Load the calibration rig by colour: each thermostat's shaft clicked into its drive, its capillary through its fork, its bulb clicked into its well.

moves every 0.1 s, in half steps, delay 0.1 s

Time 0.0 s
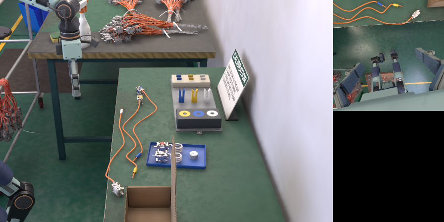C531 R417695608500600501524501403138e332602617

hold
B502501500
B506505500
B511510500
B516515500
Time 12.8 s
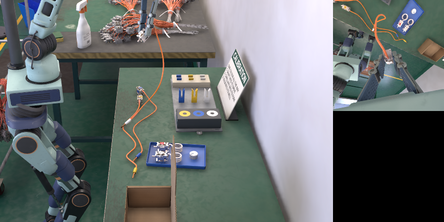C531 R477660662483597485567500426022e403608682

R508526610506526493500
R513534608506522493500
R520540603507518490500
R525546600508514488500
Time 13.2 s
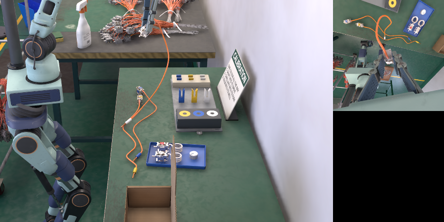C531 R479666685484598490552500415022e402608687

R528548597508510488500
R532554595508508488500
R535558594509506485500
R536560591508504483500
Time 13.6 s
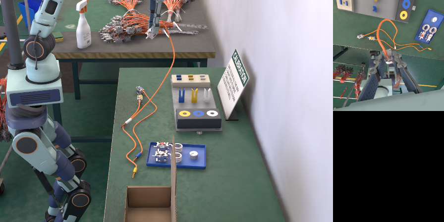C531 R485677707492600496545500411022e404609691

R535558587508502483500
R536560589508502483500
R538560590508504483500
R539560588508506483500
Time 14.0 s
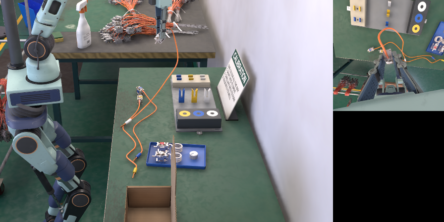C531 R491689724502600501543500410022e407610694

R540560585508506483500
R545560585509506481500
R548560584508508479500
R551562580507510477500e528522529
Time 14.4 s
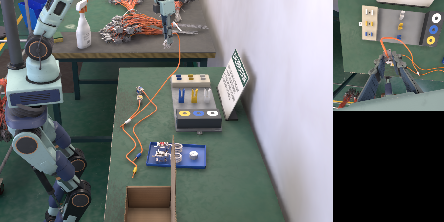C531 R501704745515599506538500407022e415615702

R554562577508512474500
R560564576508514474500
R562562571507516473500
R567562566507518471500
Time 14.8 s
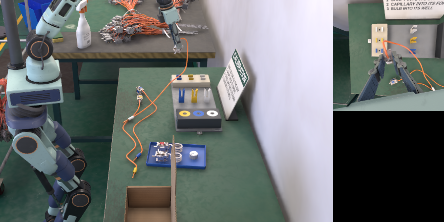C531 R511716760530595509530499404022e420620709

R571562560508520468500
R575566554507520466500
R575562536504522465500
R571558521504520465500
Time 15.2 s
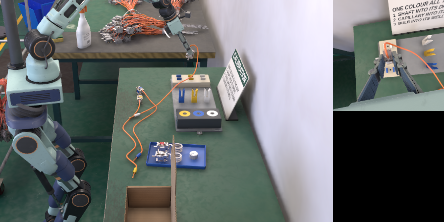C531 R527732774553585506513499401022e425633730

R561566510503512468500
R551576501501504473500
R532568499501500482500
R514550498
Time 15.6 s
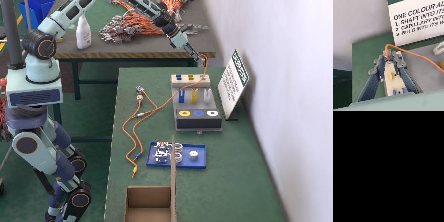C531 R539747777569573503505500400022e424648746

R505524498
hold
R501500497
hold
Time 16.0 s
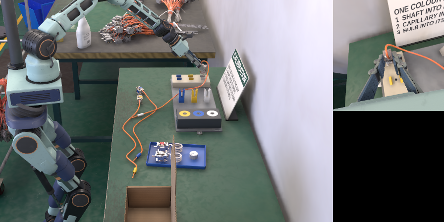C531 R540752777570571503505500400022e424651749

hold
R501500497499500498500
R499506498
R497518497499498498500
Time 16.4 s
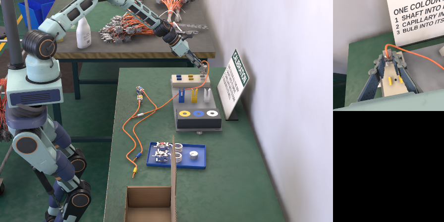C531 R540752776571571503505500400022e424651749

R497524497
R497526497
R499518498
hold
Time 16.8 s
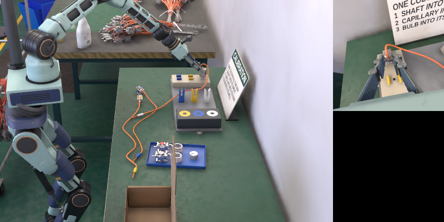C531 R539757776571570504506500400022e423655752

hold
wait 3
R501500497
hold
hold
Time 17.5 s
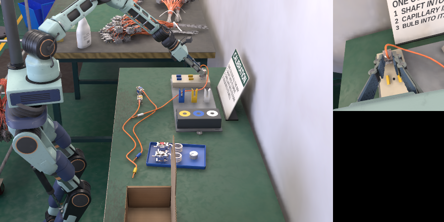C531 R539758776571571504506500400022e423655752

R501514497
R501530497
R501540497
R501550497
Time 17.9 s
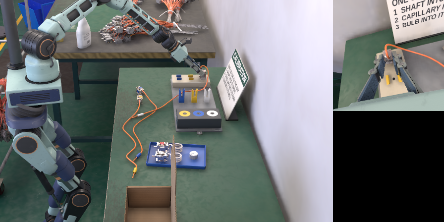C531 R539759775571570505506501400022e424656753

R502552499
hold
hold
R501536497
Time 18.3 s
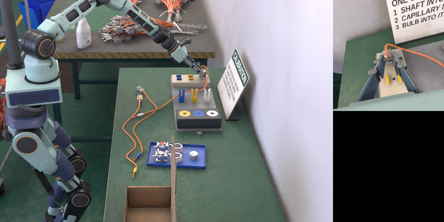C531 R539759775572569505506501400022e423657754

R501522497
R503508497
R503498497
R502494499
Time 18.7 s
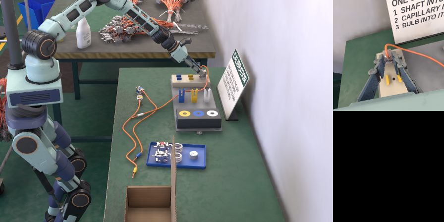C531 R539759775572569504506501400022e422656754

hold
hold
R501494497496500502520
hold
hold
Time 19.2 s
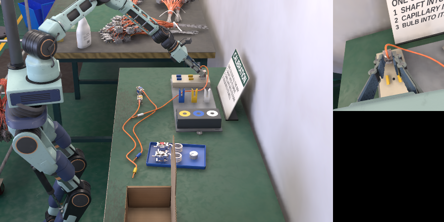C531 R539758775572569504505500400028e422655753

R501502502
hold
hold
R488492499
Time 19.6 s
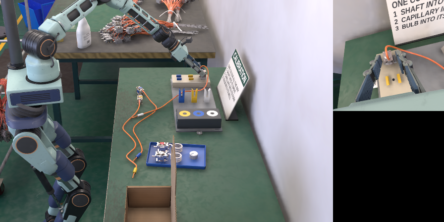C531 R539758775571570503505499400042e423655752

R471474500
R451454493499498503482
R435440483499494507500
R437446462497488517500
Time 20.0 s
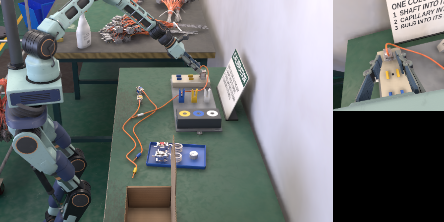C531 R532751774570571504507499400042e416644751

R449464444495482524500
R459480428494476527500
R456488417494472527500
R450492413495470522500
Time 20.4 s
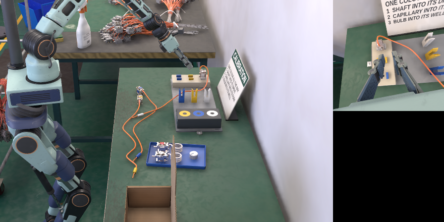C531 R521744762557581510521497402024e422627723

R449498405495470518500
R448508403498470510500
R447516401501470502500
R450524402502470495500
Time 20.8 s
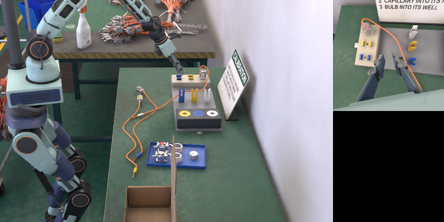C531 R509744742547586519542497409024e422620697

R451532406506470489500
R455538415509470485500
R462540429512472484500
R477540453511478486500
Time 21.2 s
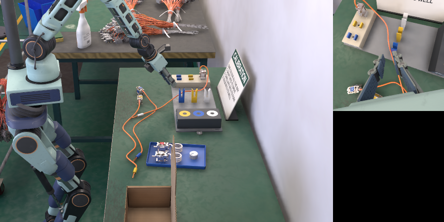C531 R500750722550580534561496421024e422621677

R495542478508486490500
R504534494
R504516500500498500500
hold
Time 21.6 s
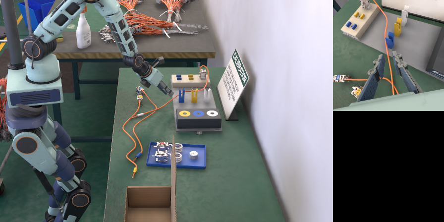C531 R498757718551575543567496426024e427626673

R501500497500500500500
R500500500
hold
R503506507501502502496
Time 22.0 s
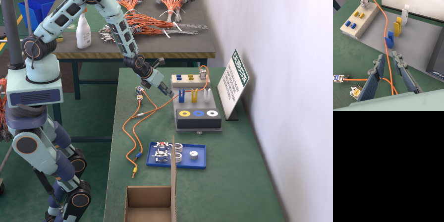C531 R498758718551575543568496426024e427626672

R511520515503504507500
R517532519502502510500
R520534520501502506500
R517530519
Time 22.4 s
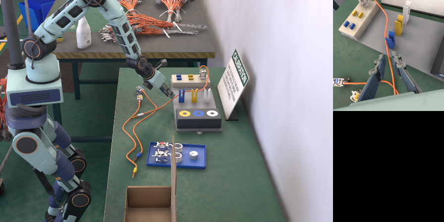C531 R501763721548576543567500425020e432632672

R514526516
R510516508
hold
R502500499
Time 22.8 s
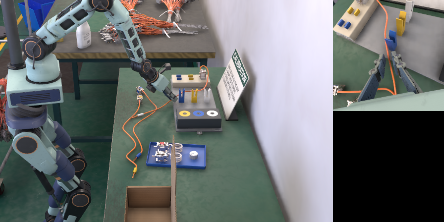C531 R504767724548577543566501425020e436635675

R499500498500500500480
hold
hold
hold
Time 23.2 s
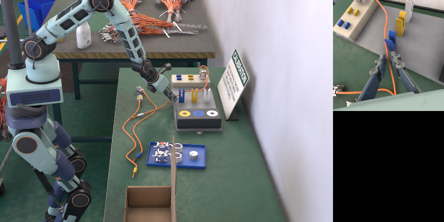C531 R504767724548577543566501425007e436635675

hold
hold
hold
hold
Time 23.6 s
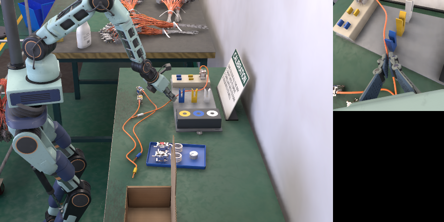C531 R504767724548577543566501425004e436635675

R506480489498506505500
R511460475496512511500
R517440460494518516500
R525430447493524519500
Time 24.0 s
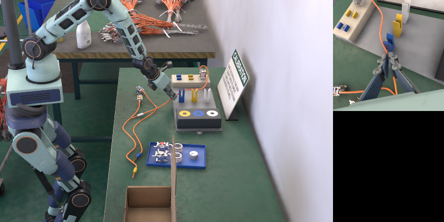C531 R504762721546580539562502422004e430631668

R531428442492528521500
R535436445492528521500
R541458460493526523500
R550480469491526524500
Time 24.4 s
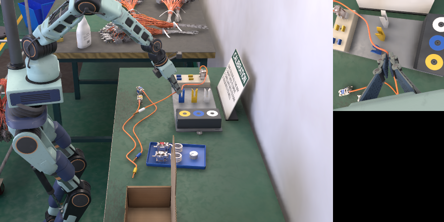C531 R510749711540588527547505412004e425631656

R558496472490526522500e544538520
R559500471490526522500
R559500471490526522500
R558500472489526520500
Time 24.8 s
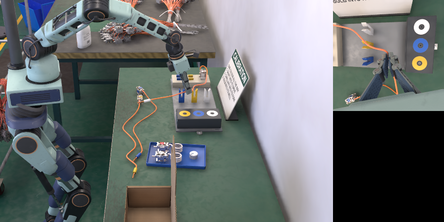C531 R522747704527595515529506404004e433640658

R556502473489526520500
R554500474491524519500
R545500478493520514500
R530500484493514510500
